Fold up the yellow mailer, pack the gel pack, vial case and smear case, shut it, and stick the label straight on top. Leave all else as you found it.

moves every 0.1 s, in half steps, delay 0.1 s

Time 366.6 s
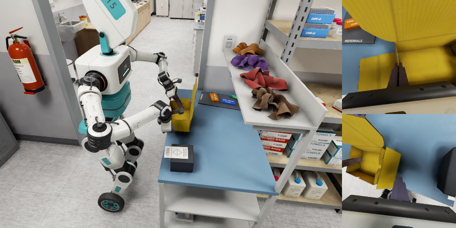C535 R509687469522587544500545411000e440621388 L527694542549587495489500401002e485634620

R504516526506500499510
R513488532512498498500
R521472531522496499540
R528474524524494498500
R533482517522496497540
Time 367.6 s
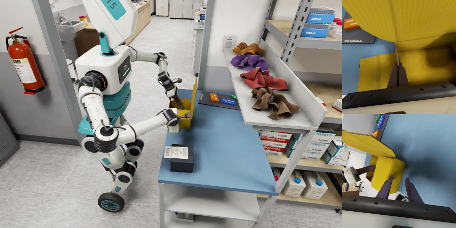C535 R517683483522571567507567426054e444627391 L527694542549587494489499401002e485634621

R507482545506500499500
R506488552
R503492558498500500500
R503502542484502502500
R503506518476506502500
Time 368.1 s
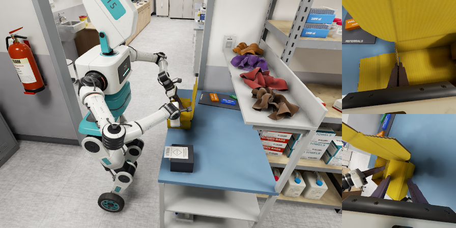C535 R519680494522573565506565425060e452626396 L527694543550587495490500401002e485634621

R501504508482504501500
R500502502494502501500
hold
hold
hold
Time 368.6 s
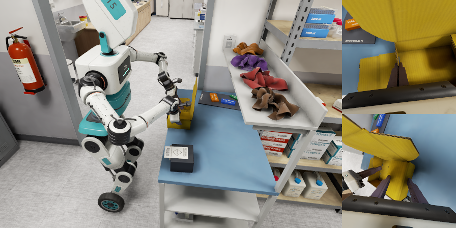C535 R519680494523578558504559420060e455624398 L527694542550587495489500401002e485634621

R501506506480504501500e529474518
R501510508460508502500
R502510510452510501500
R501510506451512499500
R500510502453512495500
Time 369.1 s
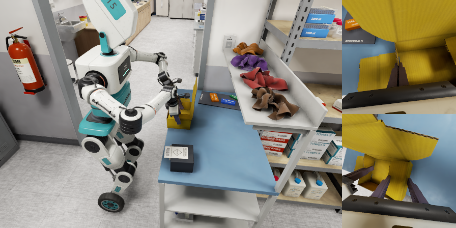C535 R519682496525593528497529404060e469615410 L527694542550587495489500401002e485634621

R500512500456512493491
R499516496464510487500
R499516494471508484500
R499514494484506490500
R499512496494502499500
